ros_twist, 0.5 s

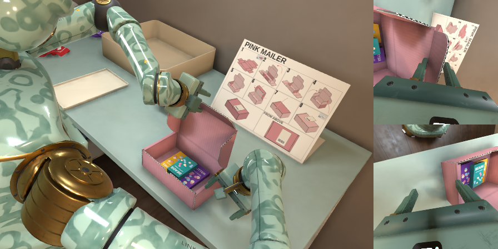R 467 -235 59, -4 39 -92, -12 91 39, 94. L 542 -31 236, 84 11 -53, 53 6 85, 40. Base. Camera 9 -545 733, 54 57 -62, 78 -62 10

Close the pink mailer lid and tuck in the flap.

right_twist: {linear: {x: 0.000, y: 0.000, z: 0.000}, angular: {x: 0.00, y: 0.00, z: 0.00}}
right_gripper: {position: 0.093}
left_twist: {linear: {x: -0.039, y: -0.017, z: 0.110}, angular: {x: -0.08, y: 0.68, z: -0.02}}
left_gripper: {position: 0.044}
cmd_vel: {linear: {x: 0.000, y: 0.000}, angular: {z: 0.000}}
